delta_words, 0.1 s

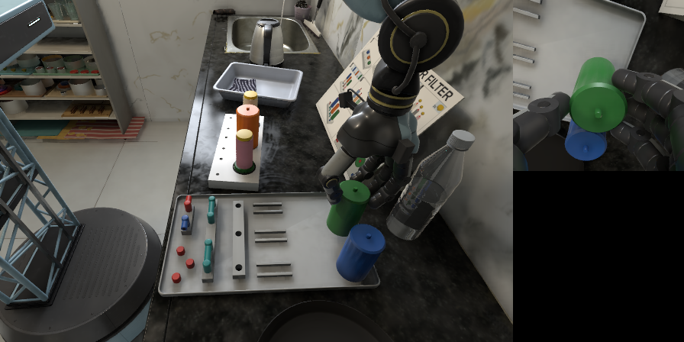R 193 374 348, 1 100 0, 96 -1 29, 55, tips 0 -40 176, 30 22 178, 0 38 178, -30 25 178. Base. Camera 516, 2 69 72, 100 -3 0

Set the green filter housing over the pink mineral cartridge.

R left 27 up 31 away 22 ccw 20 close 15t500510498i500495498m500495499r500495498 B500500500
